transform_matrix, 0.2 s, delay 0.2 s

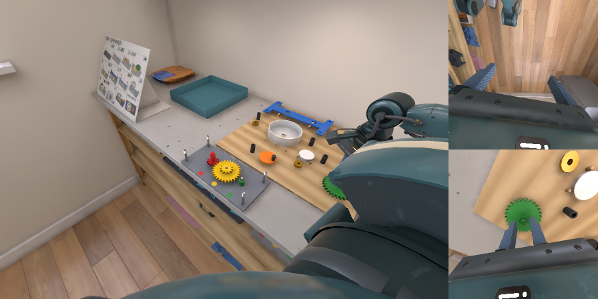R 170 -516 56, 0 0 -100, 88 -48 0, 28. L 290 269 150, 0 0 -100, 0 100 0, 110. Base. Head -36 42. Camera 97 -49 457, 60 -44 -67, -59 -81 0
right matrix: 0.476 0.879 0.001 0.170 0.879 -0.476 -0.001 -0.516 -0.001 0.001 -1.000 0.056; gripper: 0.028
left matrix: -1.000 0.000 0.000 0.290 0.000 1.000 0.000 0.269 0.000 0.000 -1.000 0.150; gripper: 0.110
base: 0.000 0.000 0.000
head: -0.629 0.730

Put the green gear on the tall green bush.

right matrix: 0.477 0.879 0.001 0.169 0.879 -0.477 -0.002 -0.516 -0.001 0.002 -1.000 0.029
